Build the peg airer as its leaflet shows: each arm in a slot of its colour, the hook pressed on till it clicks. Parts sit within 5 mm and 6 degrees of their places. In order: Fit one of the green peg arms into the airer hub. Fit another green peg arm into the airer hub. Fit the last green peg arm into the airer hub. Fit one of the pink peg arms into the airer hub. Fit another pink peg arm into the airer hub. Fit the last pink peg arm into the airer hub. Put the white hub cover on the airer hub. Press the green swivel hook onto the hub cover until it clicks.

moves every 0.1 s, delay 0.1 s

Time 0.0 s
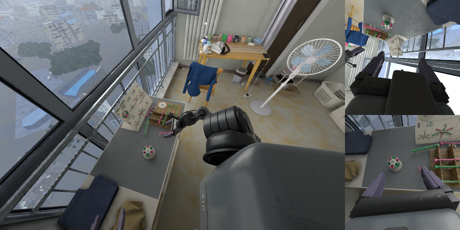C554 R486680348432573504509503600094e591633300 L431665237481560578403501475094e491637126 E417554

hold
B500498499
B501492496
B503483491
B504475486
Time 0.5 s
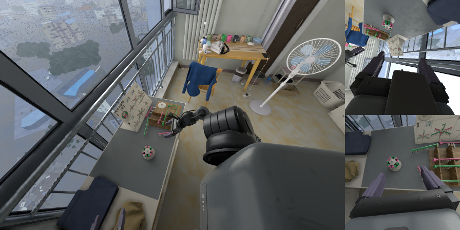C554 R486680348432573504510503599094e591633300 L431665238481560578403501476094e491637126 E417554

B504467483
B505460479
B506454475
B507448472
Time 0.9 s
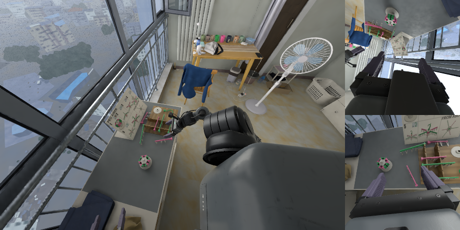C555 R492683346432573505511503599094e596636294 L436668236482560578403501477094e494640122 E417554

B507443470
B508439468
B508436466
B508433464
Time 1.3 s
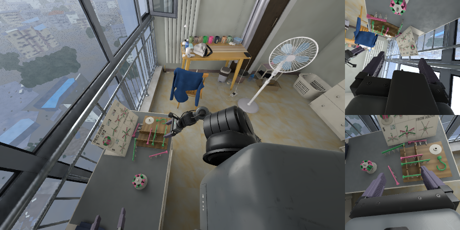C555 R490681350432573505511503599094e594634298 L434666241482560578403501477094e493638125 E417554

B508432463
B508431463
B508432464
B508434465
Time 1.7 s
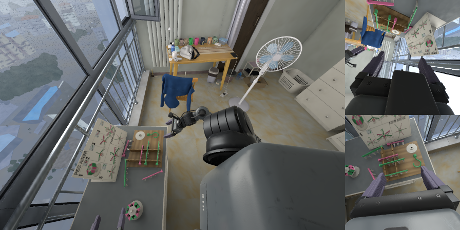C555 R490680350432573505511503599094e594634297 L434666240482560578403501477094e494637123 E417554

B508436466
B507440468
B507445470
B506450473
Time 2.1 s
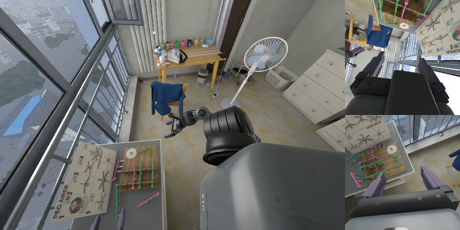C554 R489682350432573506512503599094e593635296 L432667240483559579403501478094e490639124 E417554

B506456476
B505462480
B504469484
B503477488
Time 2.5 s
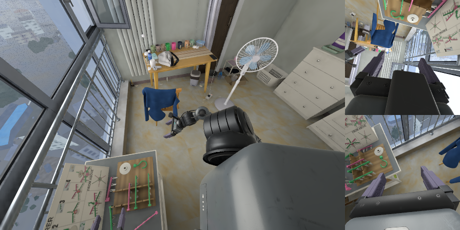C554 R490680349432573505510503599094e595633299 L435665239482560578403501476094e494637125 E417554

B502486492
B501494496
hold
hold
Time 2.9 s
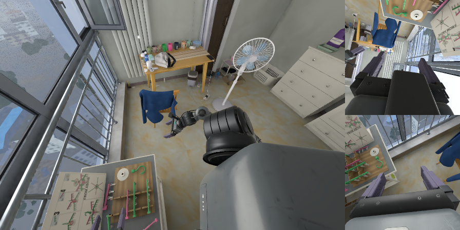C555 R486682346432573505510503599094e591635296 L430667235482560578403501476094e488639124 E417554

hold
hold
hold
E509501
E529503
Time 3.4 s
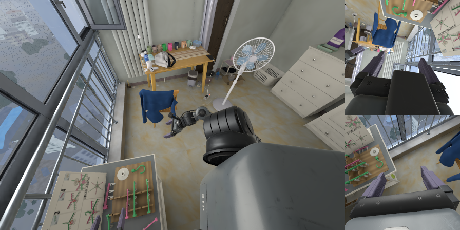C555 R486682346432573505510503599094e591635297 L430667235482560578403501476094e488639124 E418554

E556507
E585510
E612514
E634516
